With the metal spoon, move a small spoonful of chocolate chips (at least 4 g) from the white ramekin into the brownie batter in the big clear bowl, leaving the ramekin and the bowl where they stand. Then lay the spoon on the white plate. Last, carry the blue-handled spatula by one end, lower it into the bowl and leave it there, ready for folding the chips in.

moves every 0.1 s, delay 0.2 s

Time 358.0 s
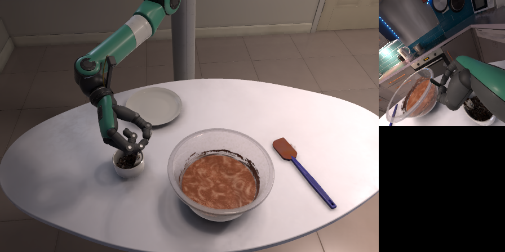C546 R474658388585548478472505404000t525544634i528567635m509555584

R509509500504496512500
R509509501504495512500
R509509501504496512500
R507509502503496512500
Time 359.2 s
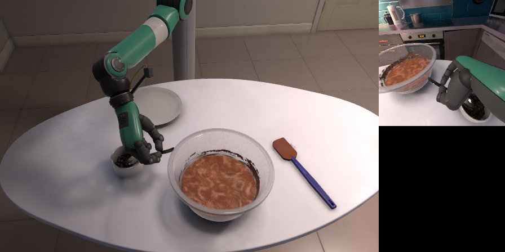C546 R480672390554584496484506402000t525544633i528568636m509555584

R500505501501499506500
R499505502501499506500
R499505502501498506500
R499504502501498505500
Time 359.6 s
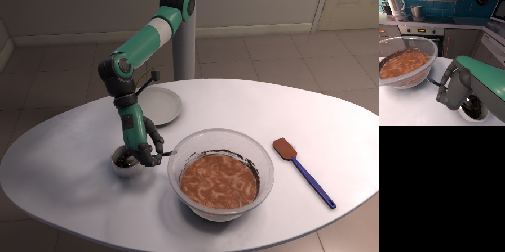C546 R480675390545589499485506401000t525545633i528568636m509555584

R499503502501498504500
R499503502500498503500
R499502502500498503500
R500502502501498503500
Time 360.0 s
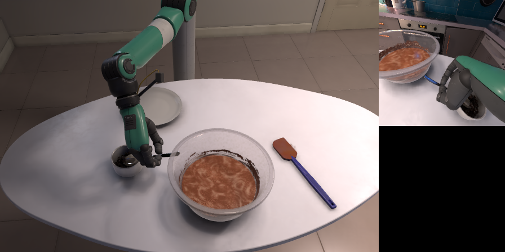C546 R479678391538592501488507401000t526545633i528568636m509555584

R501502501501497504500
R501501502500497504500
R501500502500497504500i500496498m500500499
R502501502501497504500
